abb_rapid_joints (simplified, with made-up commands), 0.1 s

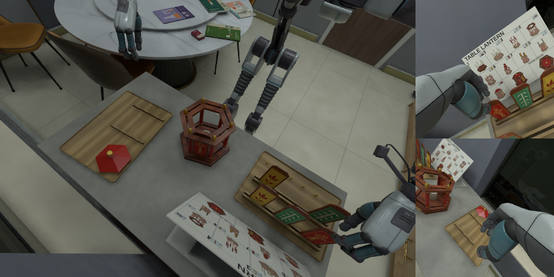R joints 121 87 -105 128 75 -51 21, 565 -360 252, 0 0 -100, 91 41 0, 38, tips 22 29 153, 34 87 155, 9 88 155. L joints 116 81 -107 104 66 -42 34, 701 518 201, 7 -1 -100, -100 1 -7, 18, tips 21 -39 153, 34 -78 154, 9 -77 155. Torso joints 498. Base. Camera 970 216 704, -48 -24 -85, -57 81 9
T_ROB_R: MoveAbsJ [121.3,87.1,-105.5,127.9,75.0,-50.8,21.3], v10, fine, tool0;
T_ROB_R: g_MoveTo 37.9;
T_ROB_R: Set_thumb [21.7,28.9,152.8];
T_ROB_R: Set_index [33.8,86.8,154.6];
T_ROB_R: Set_middle [9.1,87.5,154.6];
T_ROB_L: MoveAbsJ [115.6,81.3,-106.8,104.4,65.8,-41.6,34.4], v10, fine, tool0;
T_ROB_L: g_MoveTo 17.9;
T_ROB_L: Set_thumb [21.0,-39.0,153.2];
T_ROB_L: Set_index [33.9,-77.7,154.3];
T_ROB_L: Set_middle [9.2,-76.9,154.5];
Set_torso [498.0];
Set_base [0.0,0.0,0.0];

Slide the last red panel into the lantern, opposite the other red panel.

T_ROB_R: g_MoveTo 37.8;
T_ROB_R: Set_thumb [21.7,29.0,152.8];
T_ROB_R: Set_index [33.2,86.4,154.1];
T_ROB_R: Set_middle [9.1,87.7,154.7];
T_ROB_L: MoveAbsJ [114.2,80.9,-107.1,104.1,64.3,-40.2,35.7], v80, fine, tool0;
T_ROB_L: g_MoveTo 10.3;
T_ROB_L: Set_thumb [21.0,-44.0,153.2];
T_ROB_L: Set_index [33.9,-73.7,154.3];
T_ROB_L: Set_middle [9.2,-71.9,154.5];
Set_base [0.1,0.0,0.0];
